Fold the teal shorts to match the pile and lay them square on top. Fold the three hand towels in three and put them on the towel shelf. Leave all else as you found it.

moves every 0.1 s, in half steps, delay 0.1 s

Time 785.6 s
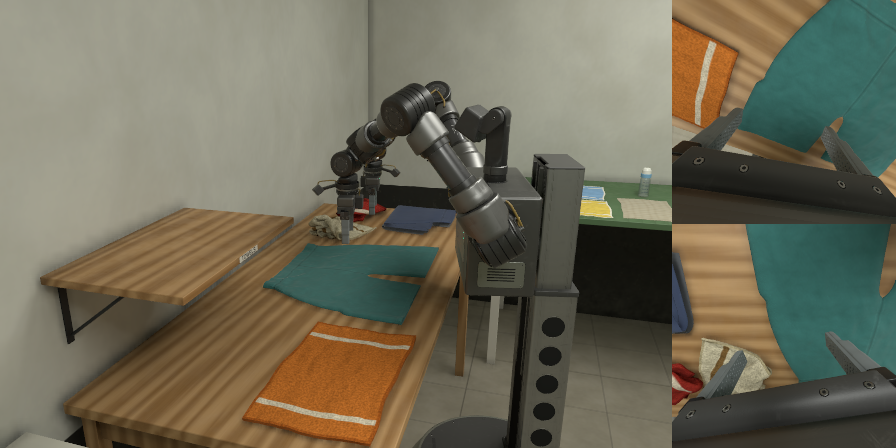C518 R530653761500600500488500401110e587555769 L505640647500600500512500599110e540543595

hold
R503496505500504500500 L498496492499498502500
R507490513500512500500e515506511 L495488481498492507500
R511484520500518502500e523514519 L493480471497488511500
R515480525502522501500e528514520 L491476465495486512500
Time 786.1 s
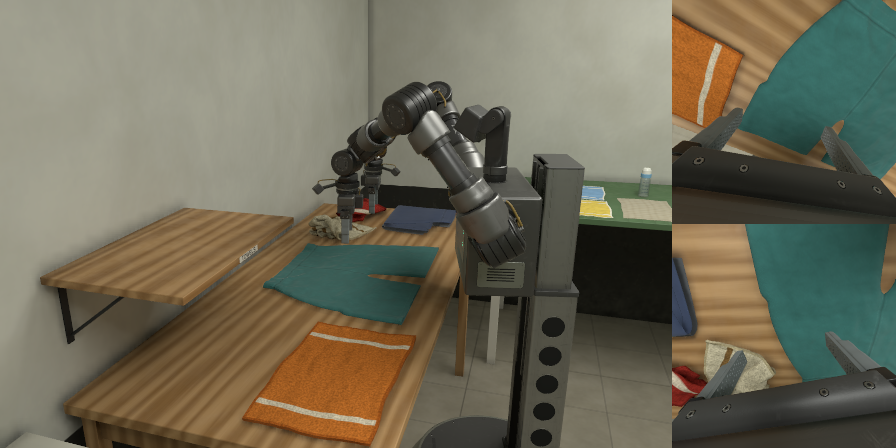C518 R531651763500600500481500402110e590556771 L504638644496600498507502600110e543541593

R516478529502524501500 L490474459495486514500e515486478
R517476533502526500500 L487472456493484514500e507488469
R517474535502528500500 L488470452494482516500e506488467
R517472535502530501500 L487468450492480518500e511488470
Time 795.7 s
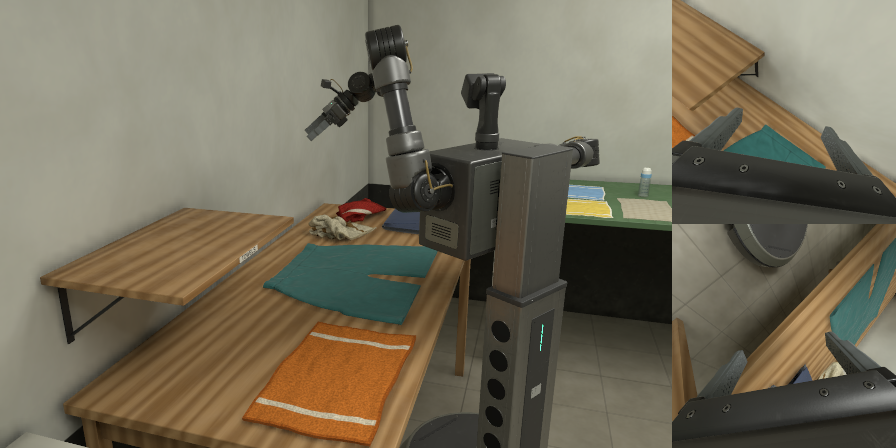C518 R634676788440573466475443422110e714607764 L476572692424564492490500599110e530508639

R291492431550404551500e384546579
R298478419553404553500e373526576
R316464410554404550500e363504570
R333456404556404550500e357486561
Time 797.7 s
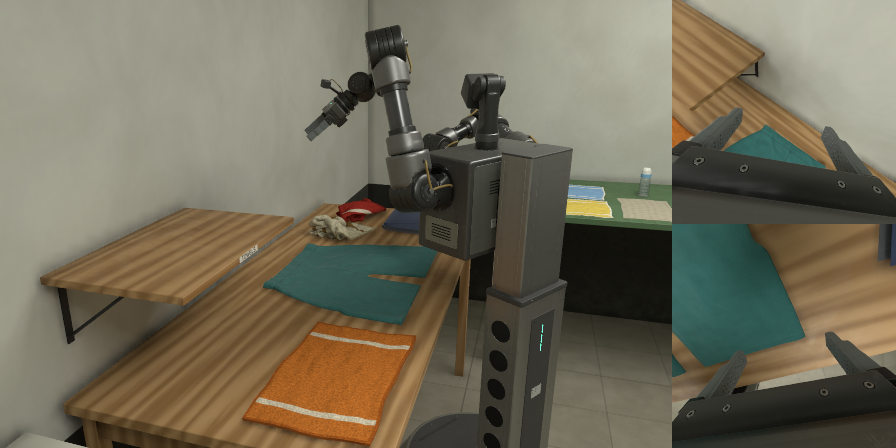C518 R583668757498600497539504592110e635574784 L475572692424564492490500599110e530508639

R516498514509486496500
R508498506e495488495
hold
hold
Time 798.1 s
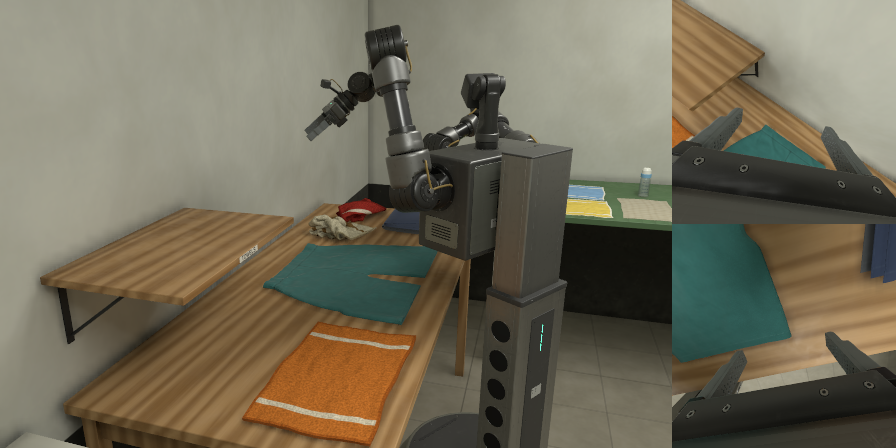C518 R585668759500600500535500594110e634572784 L475572692424564492490500599110e530508639

hold
L501510506504494499500
R500500500500500500496 L501518512510488499496
L502526518512484499500
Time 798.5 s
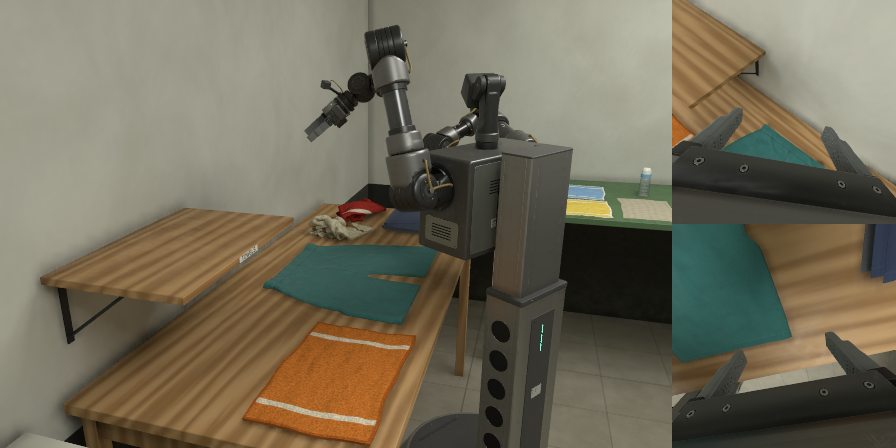C518 R585668758500600500535500594110e634572784 L476574693424565491486497599110e530509641

R500500502500500500494 L501528520514482498494
R500500500 L503530520514480498500
R500500500500500500497 L503532522516478498497
L504534524516478498500
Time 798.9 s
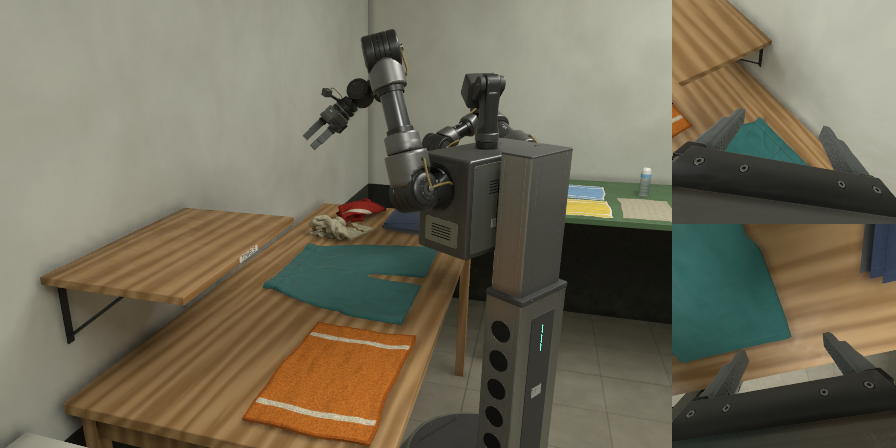C518 R585668759500600500535500594101e634572784 L476580697426566487472487595101e528512648

L502536524518478498500
L502538524518476498500e501518537
R500500500500500500496 L503540526520474497496e512518538
L505540528520472497500e506520540
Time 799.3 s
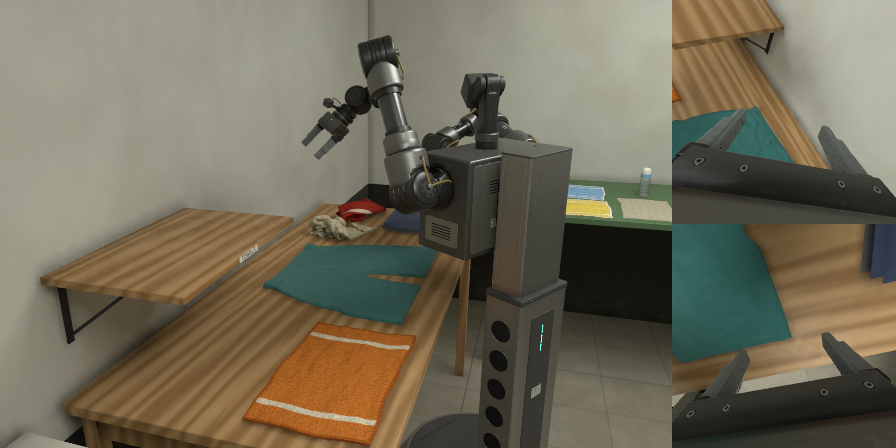C518 R585668759500600500535500594097e634573784 L476588702430570484456476587097e528516656

R502498500 L505542530520472497500
L503544530522472497500
R500500498500500498496 L502546532522472497496
L504546532522470497500
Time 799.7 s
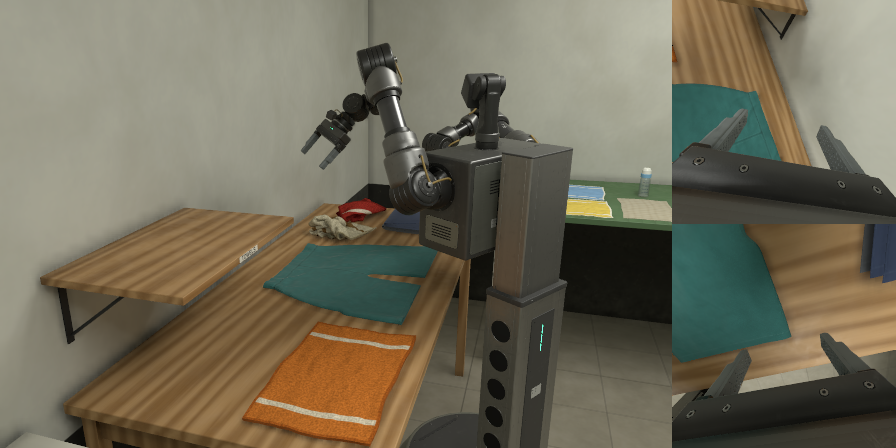C518 R585668758500600500535500594093e634572784 L477598709436574480437464569093e525521665

R500500500500500500500 L506548532524470498500
L506550533524468498500
R500500500500500500495 L505548536524468496495
L505550536524468496500
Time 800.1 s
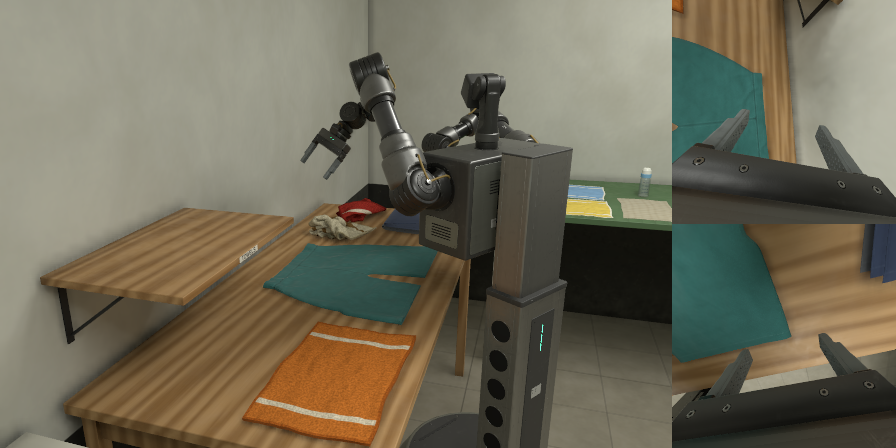C518 R585668759500600500535500594088e634572784 L479607715442578479424457549088e521529673

L503550536526468497500
L503552536526468497500
R500500500500500500496 L505552538526466497496
L507552537524466496500
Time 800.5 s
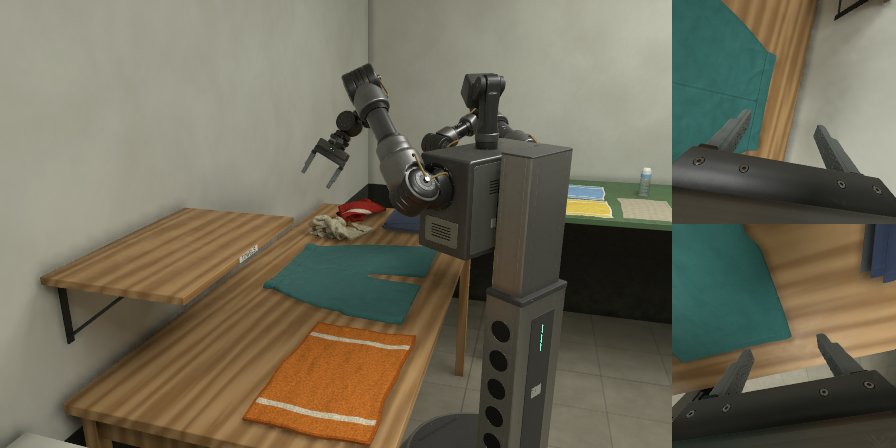C518 R585668759500600500535500594084e634572784 L479618723448583481415452522084e516537679

R500500500 L505552538524468496500
L504552538526468497500
R500498498500500500496 L504552538526468497496
L505552538526466496500
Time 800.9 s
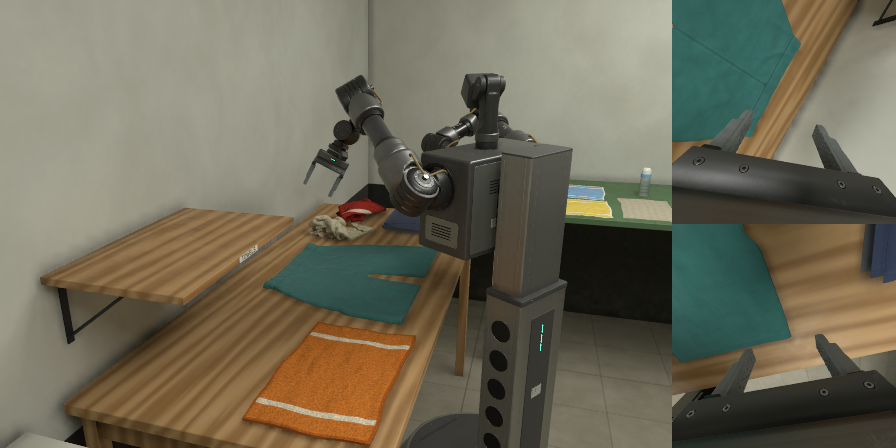C518 R585668759500600500535500594080e634572784 L480628731454587484412452493080e512545684

R500500500 L505550538526466496500
L505550538526468497500
R500500500500500500495 L504548538524468498495
L504548538524468498500
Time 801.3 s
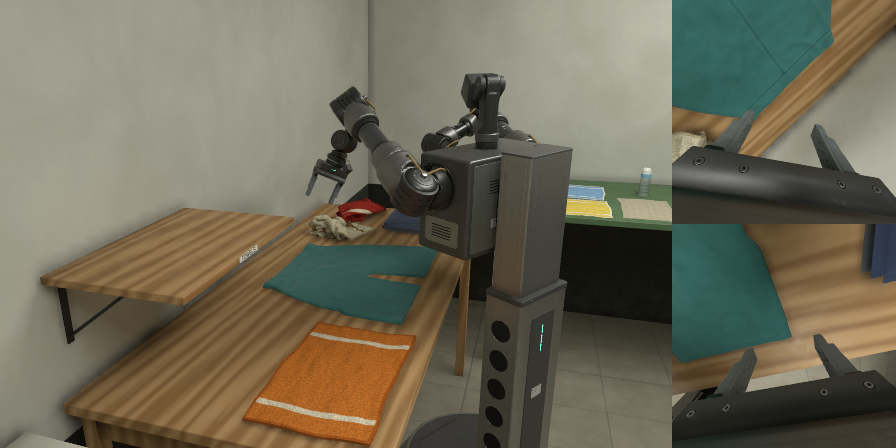C518 R585668759500600500535500594075e634572784 L481640740460591490417459461075e508554688

L505546536524470496500
L504548534524470496500
R502500500500500500496 L503546534522470498496
L503544534522472498500
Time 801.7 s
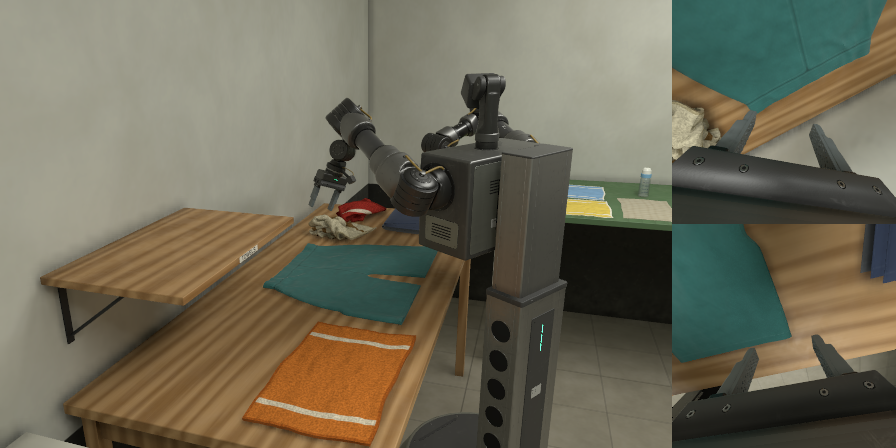C518 R585668758500600500535500594071e634572784 L482648746463593496426467441071e505563691

L504542534522472497500
R500500500 L504540532522472497500
R500500500500500500496 L502540531520474497496
L502538531520476497500
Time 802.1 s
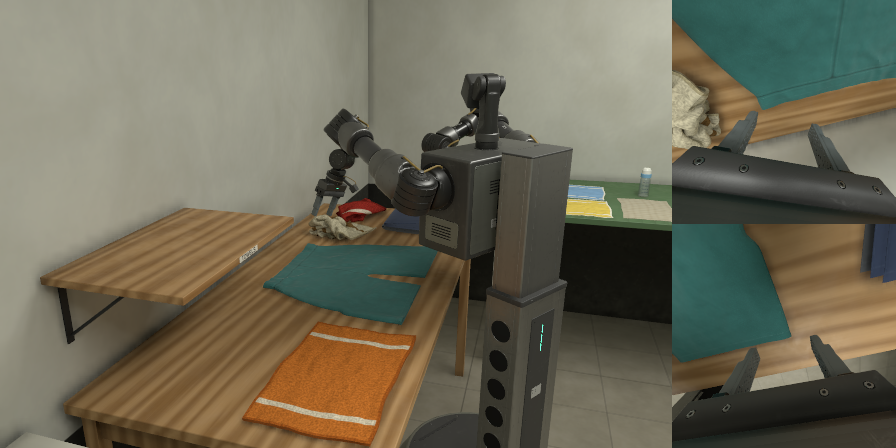C518 R585668759500600500535500594067e634572784 L483657753465594502439479424067e504570694

R500500500500500500497 L503536530518476498497
L503532526516478500500
L503532526516478498500
L502530524516480498500
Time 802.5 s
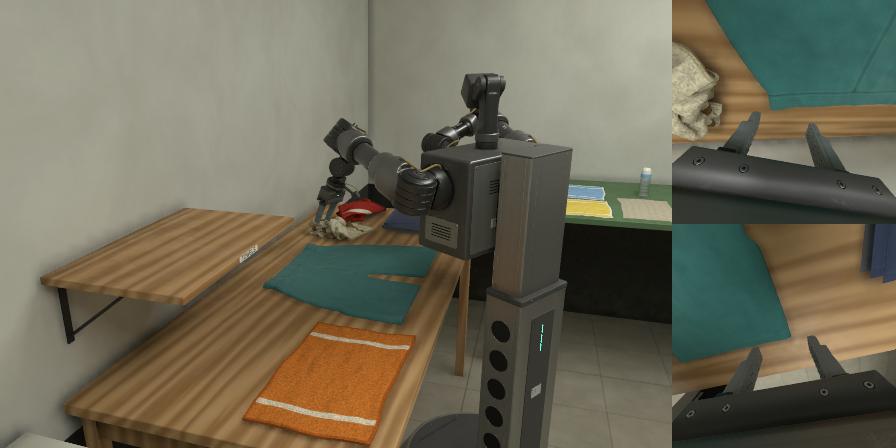C518 R585668759500600500535500594064e634572784 L483664758465593508452490413064e504578696

R500500498500500500496 L502528522516482498496
L501526520514484498500
L500520516512484499500
L502512510
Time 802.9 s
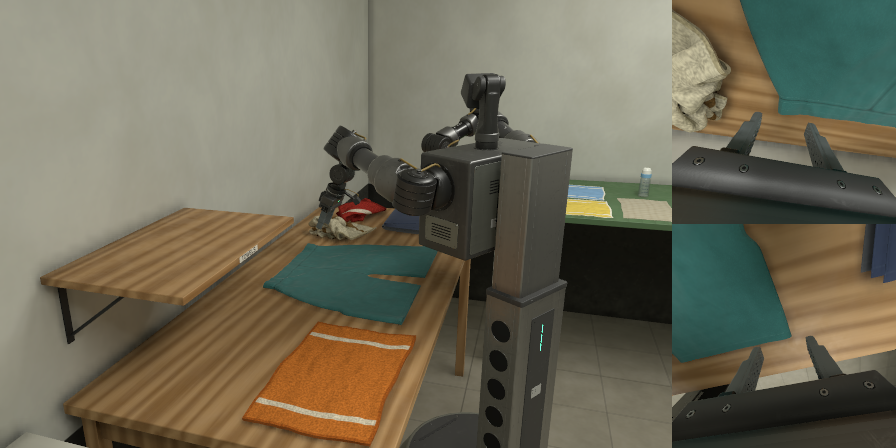C518 R585668758500600500535500594060e634573784 L483669763465593513464499407060e504583697

hold
L500500500
hold
hold
R497526497500500500497 L484524500500500500497
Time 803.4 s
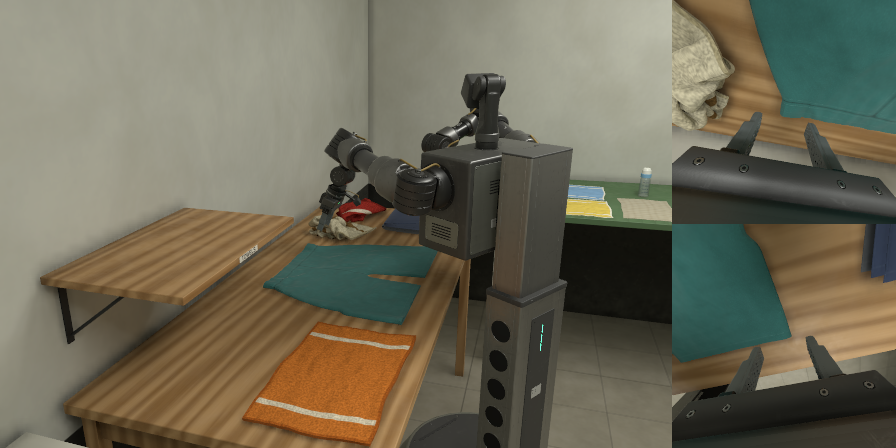C518 R585668758500600500535500594060e634573784 L484670763465593513465500406060e504584697

R494554493500498500493 L469548500500498500493
R493572489 L458564498
R491572490500498500496 L456562499500498500491
R493570489 L460560498
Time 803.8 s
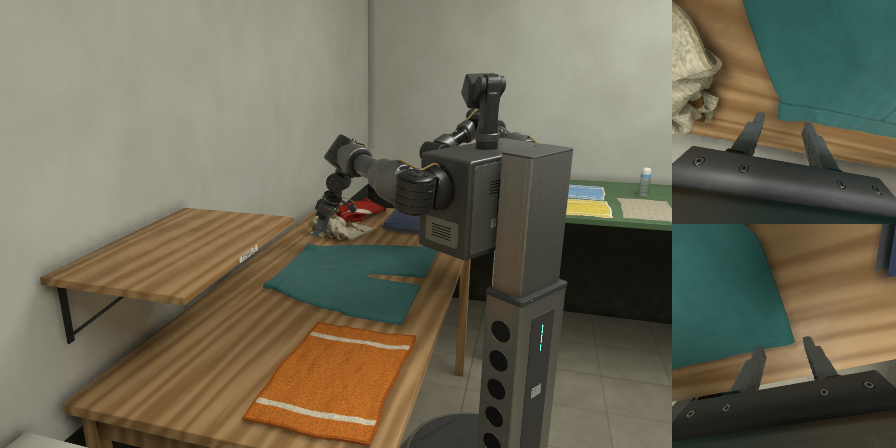C518 R583680757501600500534500594049e629582785 L476681763465593512466500406050e503593698

R495566489 L465556499
R498546492 L477540500e500550498
R497526497 L490524501
R498514500 L498514499
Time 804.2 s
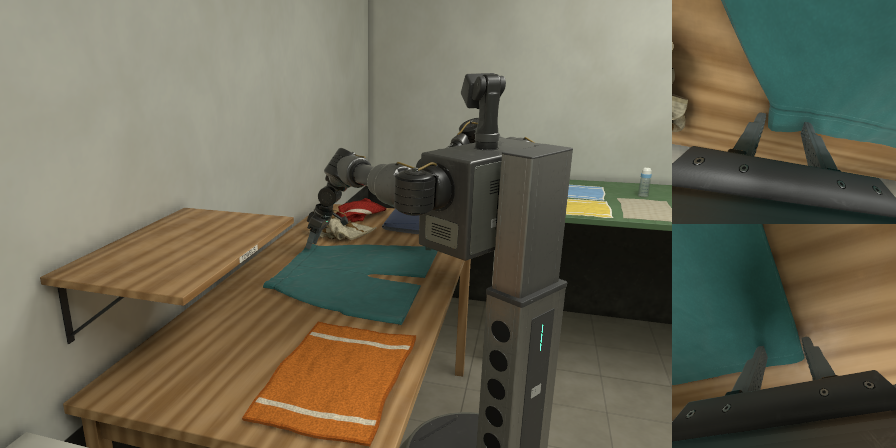C518 R583690755500600500534500594049e626590785 L471689763465593512466500406050e503602698

R500512498 L502512500
R502510500 L502512500
R500510500 L500512500
R502510500 L500510500500498500500
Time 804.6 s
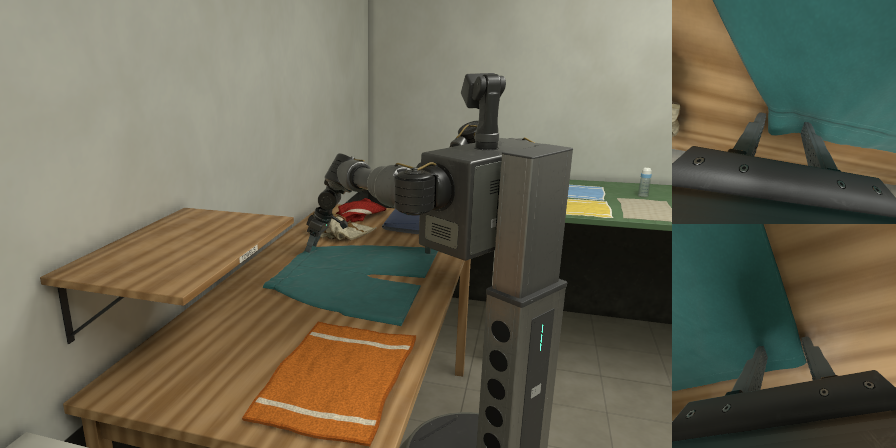C518 R583692755500600500534500594049e626592785 L471691763465593512466500406050e504604698

Re496498499
R500508502502498500500
hold
hold
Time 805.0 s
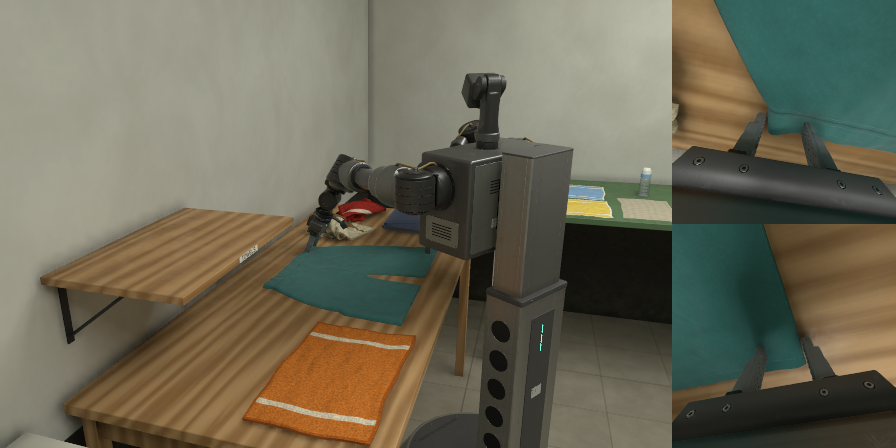C518 R583692755499600500533500594049e626591785 L471691763464592512467499406050e505604698

R502510500500500498496 L500512500501500498496
R500512498500500498490 L500514498501500498489
R499512496 L499514496
R499512496502500500490 L501514498501502498492
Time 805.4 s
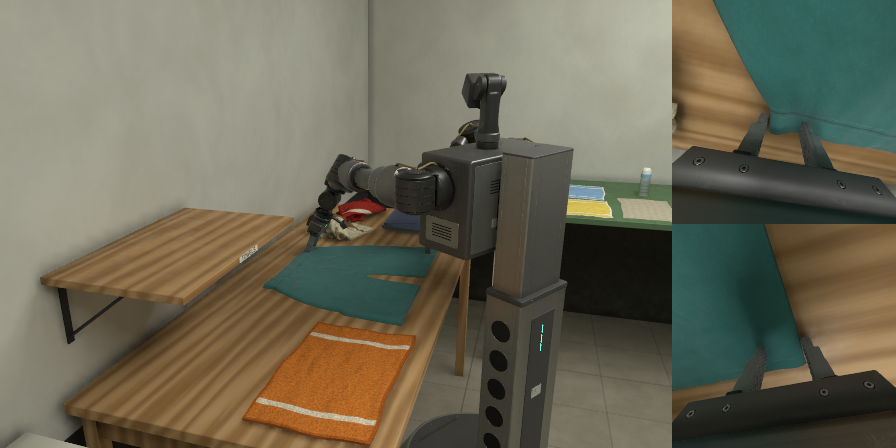C518 R582692754499600499533501594040e625591785 L471691762464592512467500406039e504604698

R500512502504500499492
R500512500501500498490 L500514502500500498493
R502512501501500498493 L500514500
R502512501501500498490 L500514502501500498493
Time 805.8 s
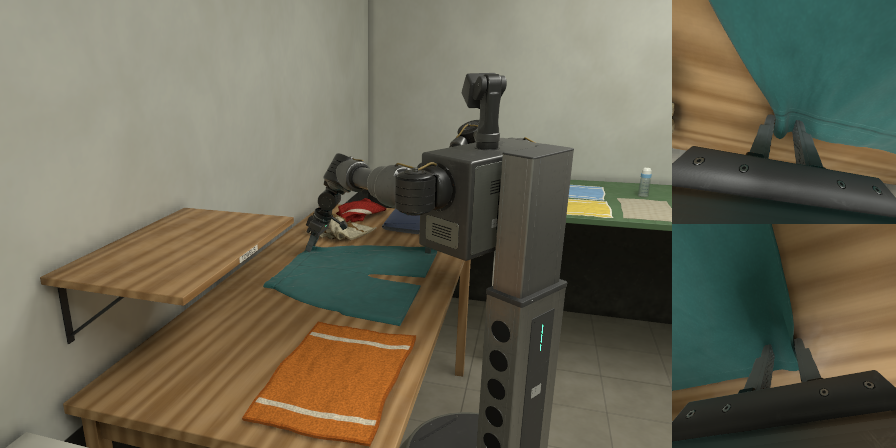C518 R582692753499600499533501594026e625592785 L471691761464592512467499406025e503604697

L500514500
R500512502501500498492 L500514502501500498493
L500514500
R500512502502500500494 L500514502500500498494
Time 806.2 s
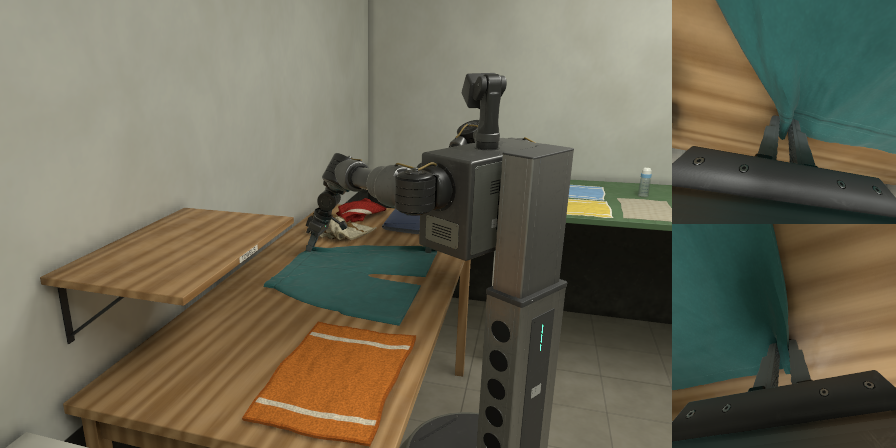C518 R582692753499600500533500594014e624592785 L470691760464592513467500406014e501603697

R500512500 L500514500
R500512498500500498494 L500514500
R499512496500500498494 L500514498
R499512496500500498495
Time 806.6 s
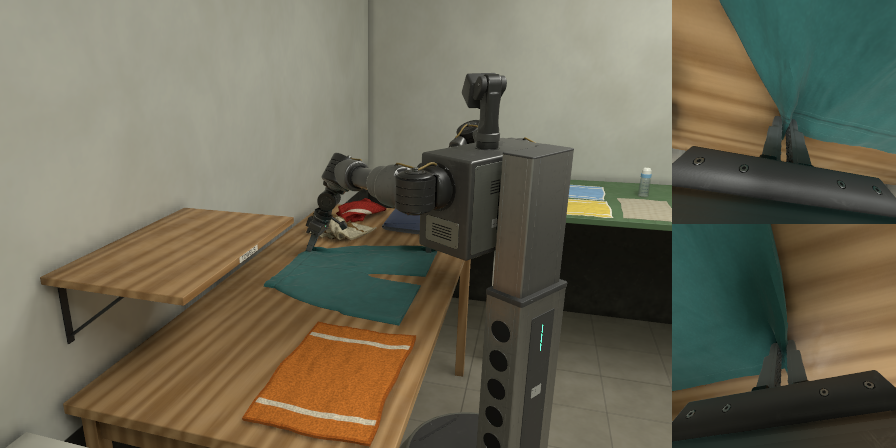C518 R582692753499600500533500594009e623591784 L470691760464593512467500406008e500603696

R499512496500500498495
hold
hold
R500510500 L500512498
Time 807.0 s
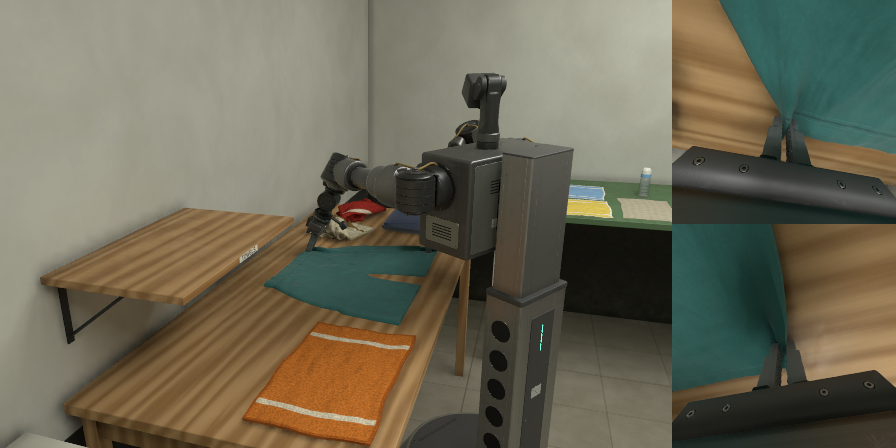C518 R582692753500600501533499594008e622591784 L470691760464593513467500406008e500602696

R501496498 L500504498
R500480494497500497500 L497494497
R499466494 L497484497
R498458492499500496500 L499474496
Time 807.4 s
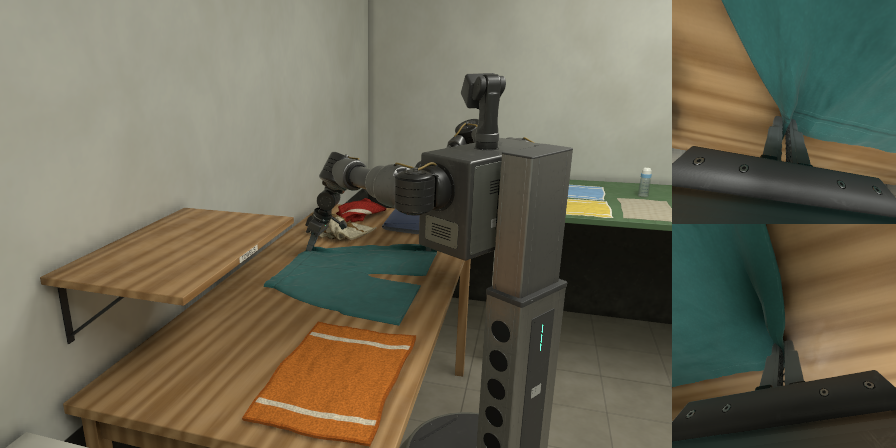C518 R582689752501600499533500594004e622589784 L470690760465593512467500406007e499601695

R500456492499500496500 L499470496502500500500
R502458491499500494490 L499472496
R501458496499500494500 L499476496
R499460494 L500476498
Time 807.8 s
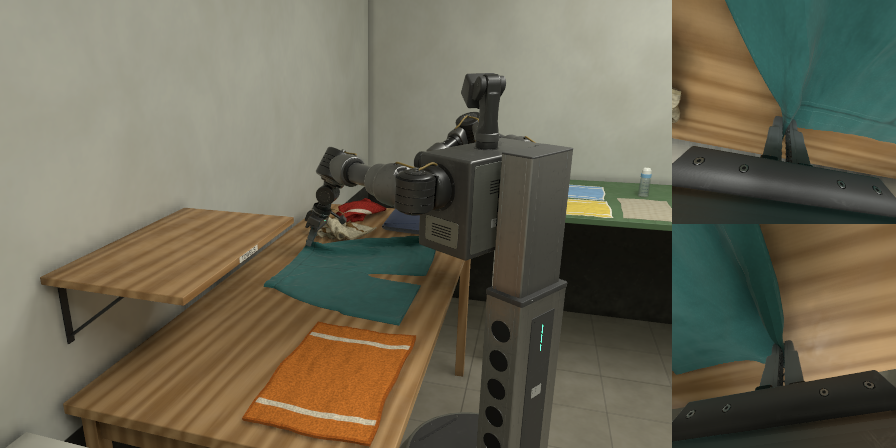C518 R582680750504600499534500594004e622582783 L470684759465593513467501406007e496596694

R499460494499500496500 L500474498
R500462494499500496500 L500476498
R501474496499500496500 L500484498
hold
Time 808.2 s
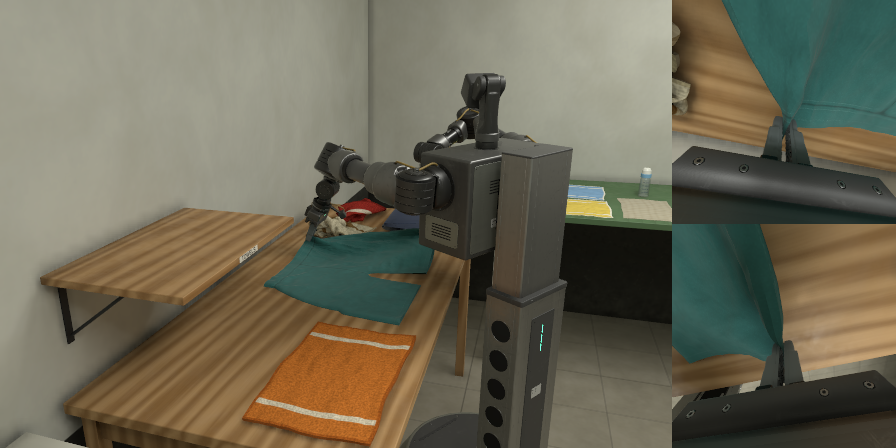C518 R581672749507600498534500594004e622576781 L470680759465593513467501406007e495593693

L500500500
hold
hold
hold
hold
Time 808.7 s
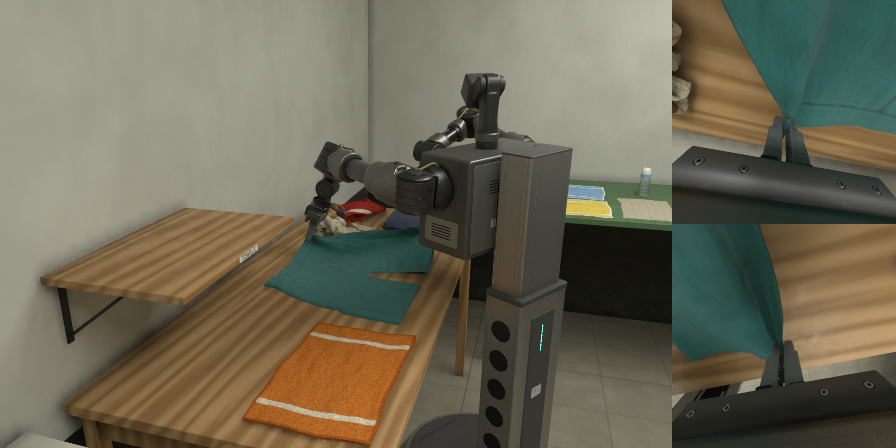C518 R581672749507600498534499594004e621576781 L470680759465593513467501406007e495593693

hold
R495486487500500498500 L499494494
R489472474499500496500 L497488486
R485464467e472466480 L493484481
R485462465497498497500 L493484479
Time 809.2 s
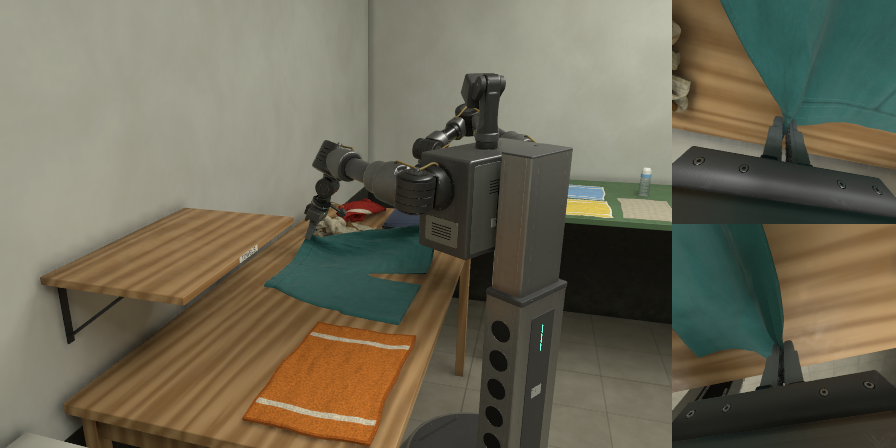C518 R580668745509600498534499594004e618572779 L469678757465593513467501406007e493591691

R487452466497498495500 L493476481
R490442468496500493500 L495468481
R489436464498500492500 L493464479
R485438458498500490500 L492464477
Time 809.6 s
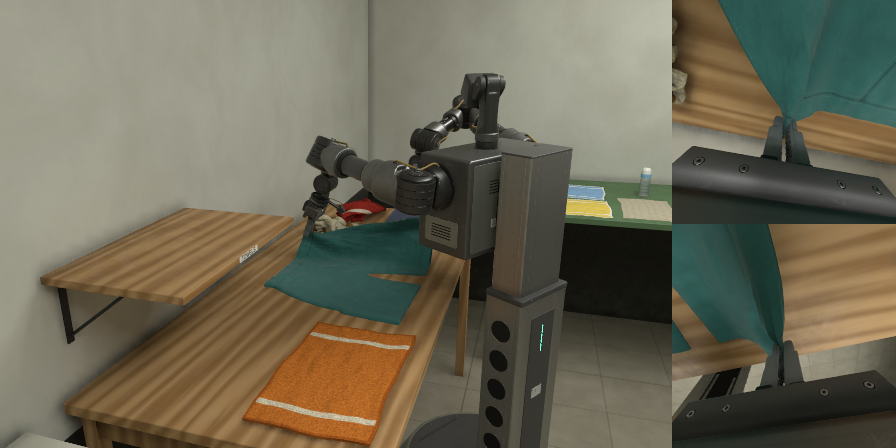C518 R577657739513599496533500594004e614564774 L468672753465593513467501406007e488586687

R482440455498500490500e472448462 L492468475
R484444453496500491500e476438453 L489470474
R483448451496500493500e476442453 L489472472
R483450449496500493500e473458457 L489470472
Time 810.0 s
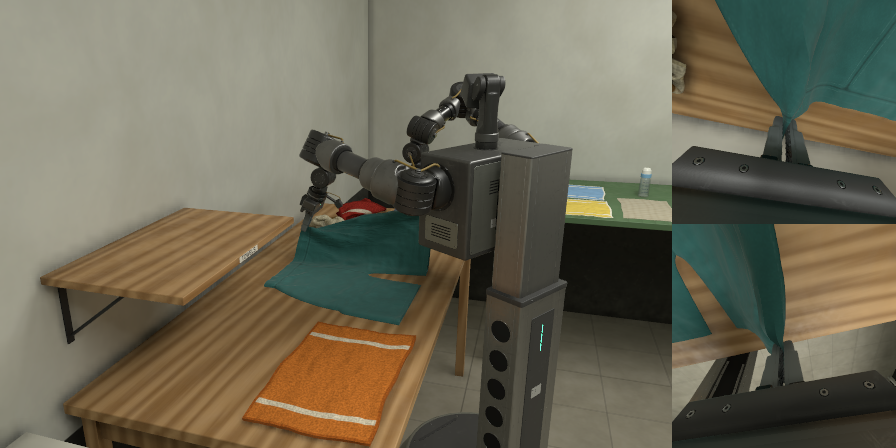C518 R574646729519598494533500594004e609553765 L466666747465593513467501406007e484581682

R482454445496500493500e469470460 L490472469
R479458443496500493500 L490476468
R478462439494500493500 L487480466
R477464436492502494500 L487482464
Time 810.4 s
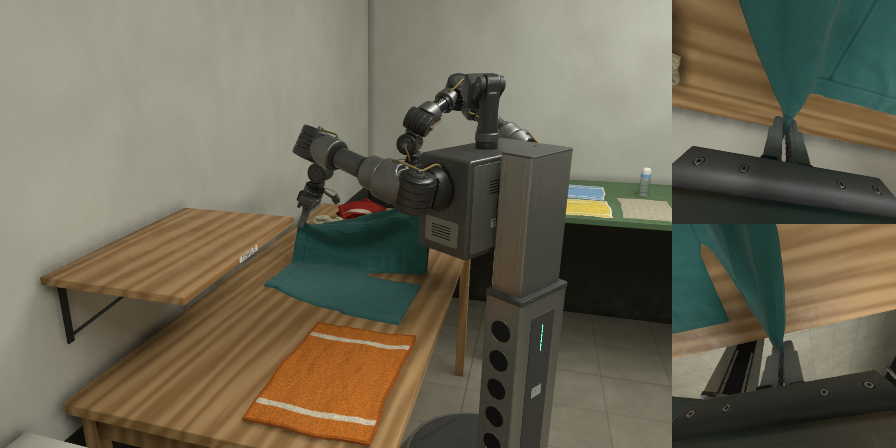C518 R569636716524597491533501594004e602547758 L464660740465593513467501406007e479576676

R477468434490502494500 L486482462e479478466
R477472434490502494500 L487484464
R478476431488502495500 L488488462498502500500
R476480432488502495500 L486488462
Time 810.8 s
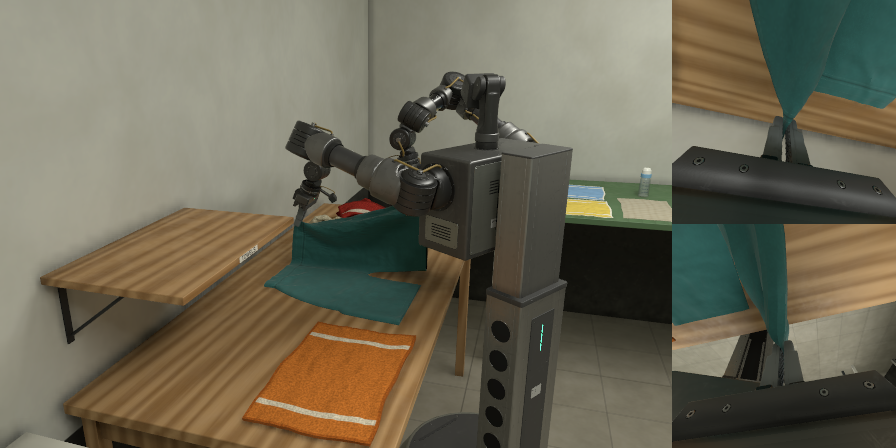C518 R564630702527595483535506593004e596546751 L461657732465593513466500406007e475572669

R476486430488502495500 L486492460
R476490430490504494500 L486494460
R476494428489504497500 L486496460498498500500
R476498428489504499500 L486498460
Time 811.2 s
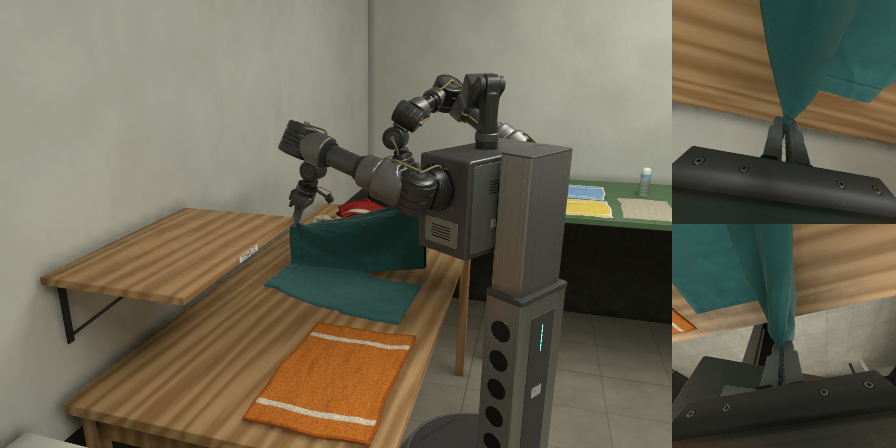C518 R559628687530592476537511592004e588549746 L458656724465593512466500406007e470571662

R476504428490502501500 L486502460497498503500
R477506434492502502500 L486504462495498503500e496486484
R485504456494502501500 L492502477494498501500
hold
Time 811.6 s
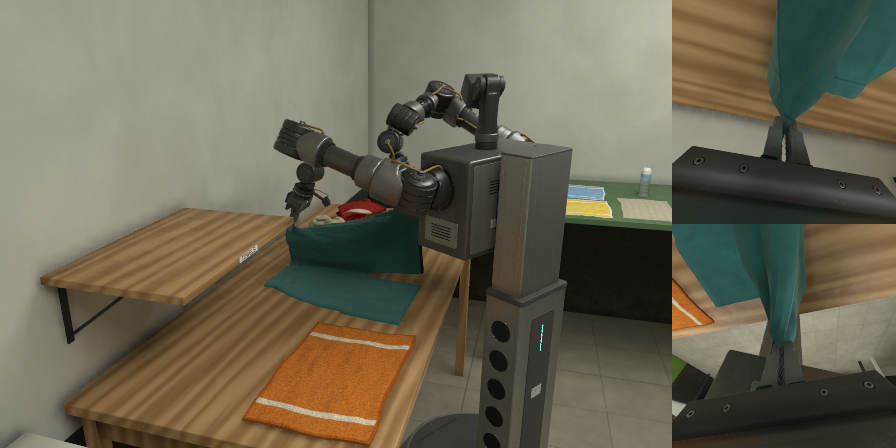C518 R555629676529591472539516591004e582553740 L456657718464593509468497405007e469569658

hold
hold
hold
hold
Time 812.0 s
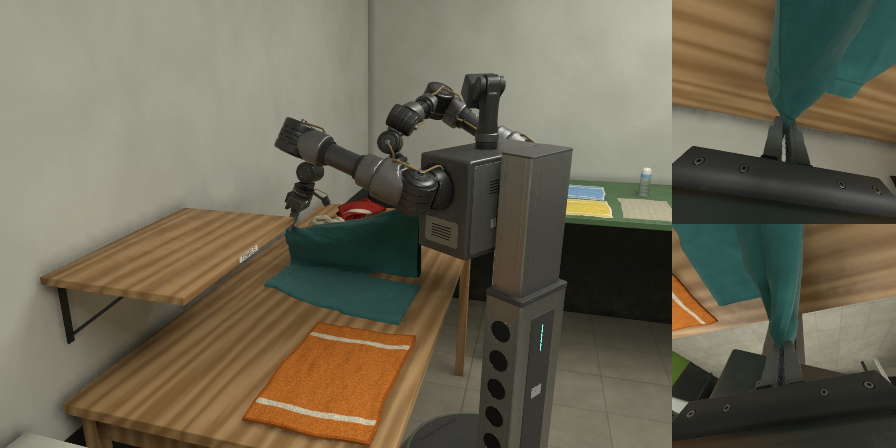C518 R555629677529591471539516591004e582553741 L456657718464593509468496405007e469569658

R502500500 L503500503 B500500502
R502500501500502500500 B500500504
R503500503 L504500507500502500500 B500500506
R503500503 L504500509 B500500509
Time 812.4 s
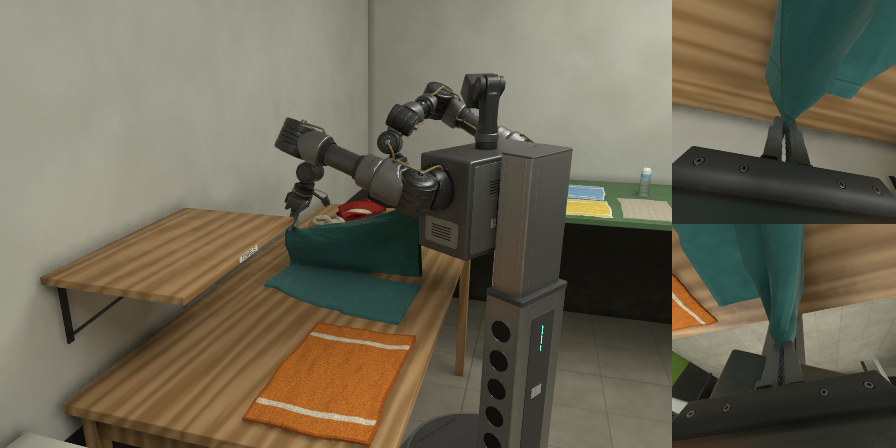C518 R555629676529591472539516591004e581553741 L456657718464593508468496405007e469569658

R503500503500502500500 L505498513500502500500 B500500511
R503498505 L508498515500504502500 B500500513
R506498507500504500500 L511498520 B500500514
R509500510500506498500 L515500527500504500500 B500500517
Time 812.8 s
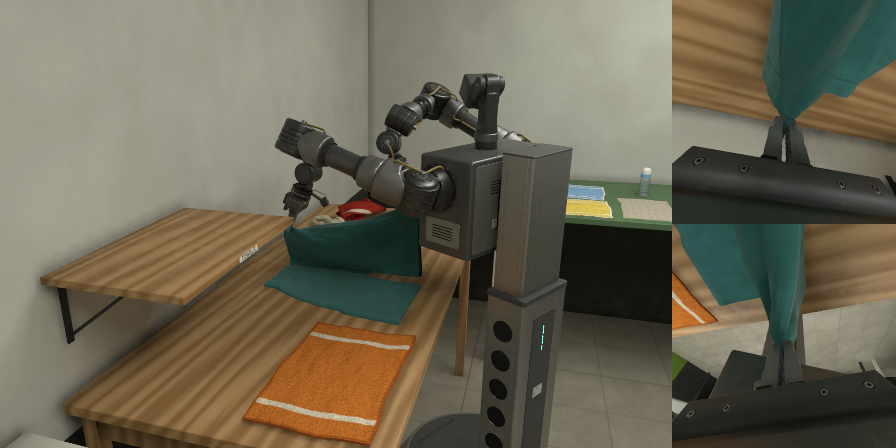C518 R554629676529591472537516592004e578553741 L454657715463593508469496405007e470569655

R509500510500506498500 L517500533500506500500 B500500518
R509500512500506500500 L517500535500508500500 B500500520
R509498512500506500500 L518500539500508500500 B500500521
R510498516500508500500 L521498542500508500500 B500500522
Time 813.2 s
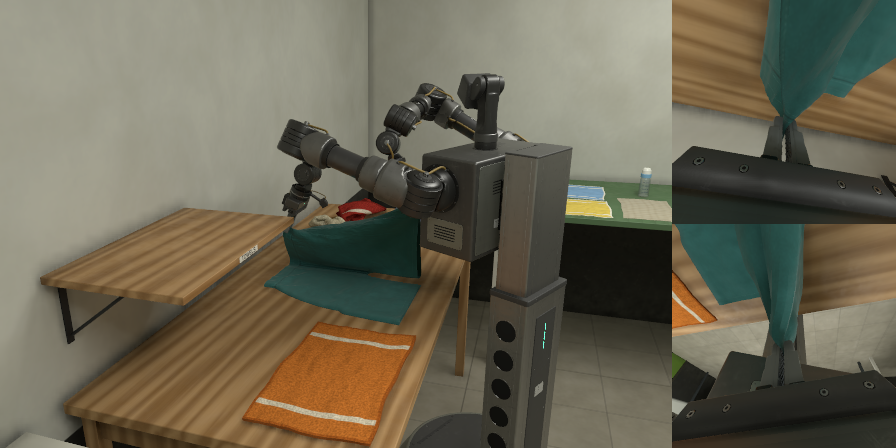C518 R554629675530591473536516592004e574554743 L453657714463593507470496405007e472570653

R510500516500508500500e517498525 L524498546500508500500 B500500522
R513500517498508500500 L525500549500508500500 B500500524
R513500517500510500500 L525500549502510500500 B500500525
R513500517500510500500 L525500549502510501500 B500500525
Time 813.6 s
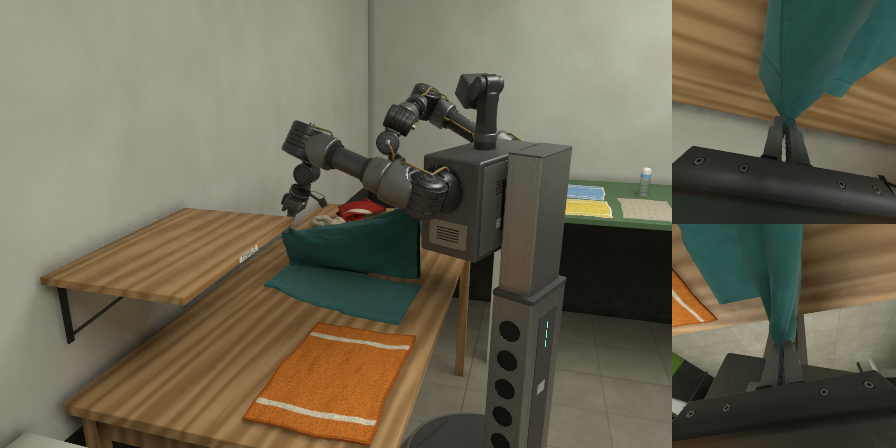C518 R554629675530591473535516592004e570555746 L453657713464593507471496404007e476571651

R513500517500510500500 L525498551500510502500 B500500524
R513498519500510498500 L527498557500510500500 B500500524
R514498521500510498500 L529498557500510500500e530502546 B500500525
R514500521500510500500 L526500555500510500500e532498544 B500500525
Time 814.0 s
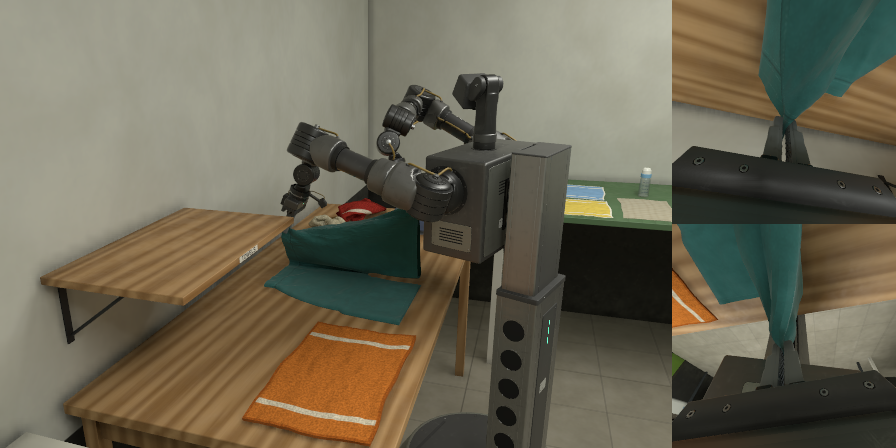C518 R554629675531591473536516592004e566556749 L453657713463593507471496404007e480572650

R513500517500510500500 L526500553500510500500 B500500524
R513498517500510500500 L526500553500510500500 B500500522
R513498517500508500500 L528500553500510500500 B500500521
R513500519498508500500 L525500551500510502500 B500500520
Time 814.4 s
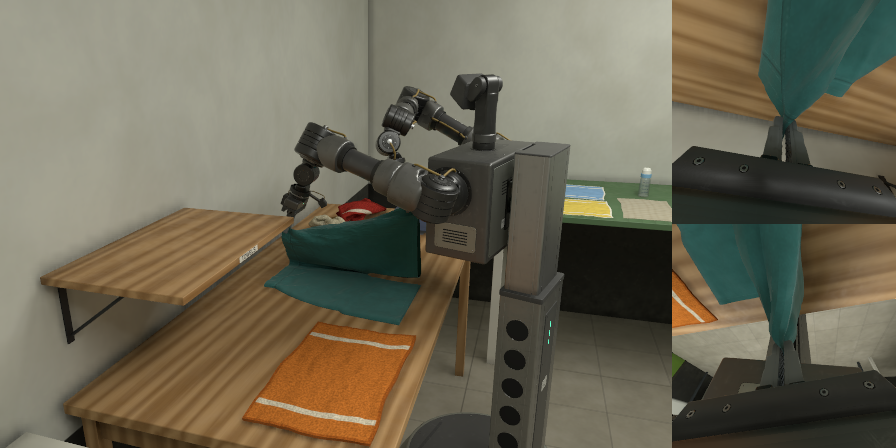C518 R554629675530591473536516592004e562557751 L453657713464593507471496404007e485573651

R513500517500508500500 L522498548502508501500 B500500519
R510500516500508500500 L521498544502508500500 B500500517
R510498514500508500500 L521498540500508500500 B500500515
R509500512500508498500 L520500538500508500500 B500500513
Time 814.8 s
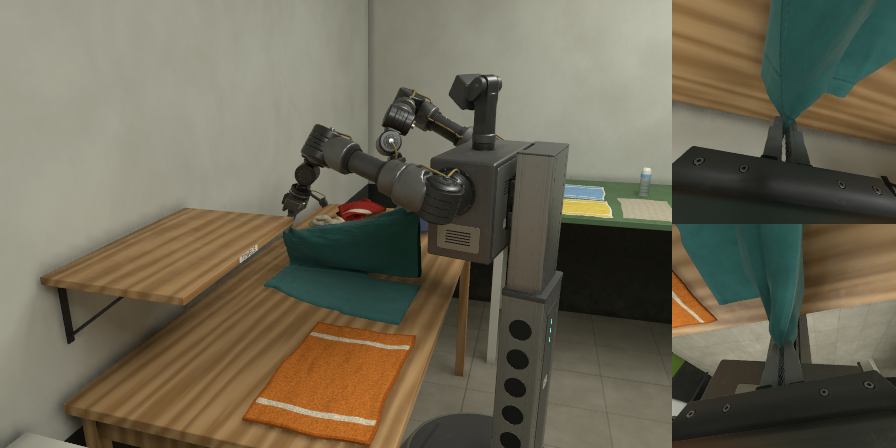C518 R554629675530591472537516592004e559558754 L454657714464593508470496405007e490574652

R509500512500506500500 L518500537500506500500 B500500512
R509500510500506500500 L514500531500506500500 B500500510
R506498509 L513500526 B500500508
R506498507500504500500 L511500520500504502500 B500500505
